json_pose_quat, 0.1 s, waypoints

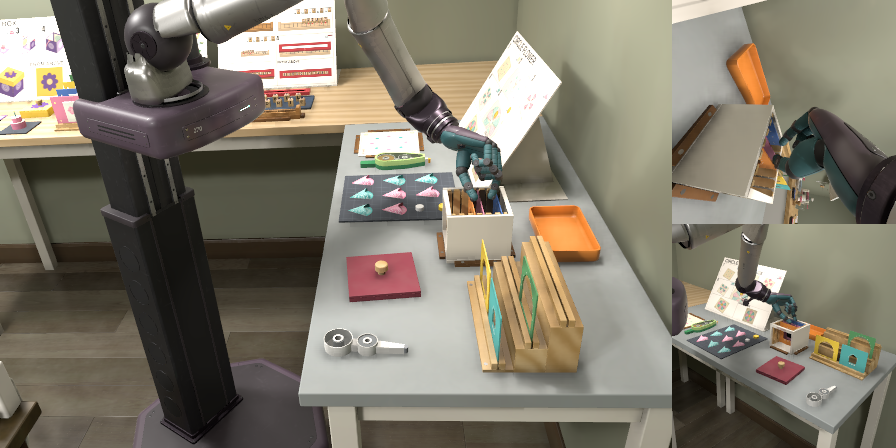R 564 272 115, 42 -60 -68, 88 46 13, 8, tips 15 31 124, 15 63 126, 7 44 72, -10 41 65, -22 39 58. Base. Camera 981 -693 669, -54 67 -50, 81 59 -8
{"arm": {"position": [0.564, 0.272, 0.115], "rotation": [0.369, 0.497, 0.771, -0.152], "gripper": 0.008, "thumb": [0.015, 0.031, 0.124], "index": [0.015, 0.063, 0.126], "middle": [0.007, 0.044, 0.072], "ring": [-0.010, 0.041, 0.065], "little": [-0.022, 0.039, 0.058]}, "base": [0.000, 0.000, 0.000]}

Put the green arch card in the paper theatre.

{"arm": {"position": [0.571, 0.264, 0.132], "rotation": [0.371, 0.500, 0.768, -0.152], "thumb": [0.015, 0.030, 0.125], "middle": [0.007, 0.043, 0.074], "ring": [-0.010, 0.040, 0.066], "little": [-0.021, 0.039, 0.060]}}
